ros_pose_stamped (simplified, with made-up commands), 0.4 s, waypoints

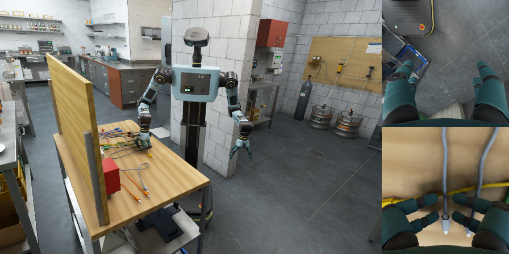R 322 -313 851, 9 -9 -99, -71 -71 0, 21, tips 19 -19 109, 19 18 108, -19 18 108, -19 -18 108. L 271 340 834, 0 0 -100, 0 100 0, 112, tips 19 66 131, 19 -66 131, -19 -66 131, -19 66 131. Base. Camera 1498 46 1540, -92 -4 -39, -6 100 5
right_pose: {position: {x: 0.3218, y: -0.3127, z: 0.8511}, orientation: {x: 0.922, y: -0.381, z: 0.059, w: 0.025}}
right_gripper: {position: 0.0206}
right_thumb: {thumb_x: 0.0185, thumb_y: -0.0186, thumb_z: 0.1085}
right_index: {index_x: 0.0186, index_y: 0.0183, index_z: 0.1080}
right_middle: {middle_x: -0.0186, middle_y: 0.0183, middle_z: 0.1080}
right_ring: {ring_x: -0.0186, ring_y: -0.0185, ring_z: 0.1082}
left_pose: {position: {x: 0.2714, y: 0.3396, z: 0.8345}, orientation: {x: 0.000, y: -1.000, z: -0.001, w: 0.001}}
left_gripper: {position: 0.1117}
left_thumb: {thumb_x: 0.0186, thumb_y: 0.0660, thumb_z: 0.1311}
left_index: {index_x: 0.0186, index_y: -0.0661, index_z: 0.1311}
left_middle: {middle_x: -0.0186, middle_y: -0.0661, middle_z: 0.1311}
left_ring: {ring_x: -0.0186, ring_y: 0.0660, ring_z: 0.1311}
base: {forward: 0.0000, left: 0.0000, turn_left: 0.000}

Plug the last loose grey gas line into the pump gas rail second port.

right_pose: {position: {x: 0.3218, y: -0.3129, z: 0.8453}, orientation: {x: 0.922, y: -0.383, z: 0.056, w: 0.023}}
right_gripper: {position: 0.0217}
right_thumb: {thumb_x: 0.0185, thumb_y: -0.0188, thumb_z: 0.1093}
right_index: {index_x: 0.0186, index_y: 0.0192, index_z: 0.1093}
right_middle: {middle_x: -0.0186, middle_y: 0.0188, middle_z: 0.1089}
right_ring: {ring_x: -0.0186, ring_y: -0.0190, ring_z: 0.1090}
left_pose: {position: {x: 0.2723, y: 0.3387, z: 0.8345}, orientation: {x: -0.003, y: -1.000, z: -0.003, w: -0.001}}
left_thumb: {thumb_x: 0.0186, thumb_y: 0.0661, thumb_z: 0.1310}
left_ring: {ring_x: -0.0186, ring_y: 0.0661, ring_z: 0.1310}
base: {forward: -0.0003, left: 0.0002, turn_left: 0.000}
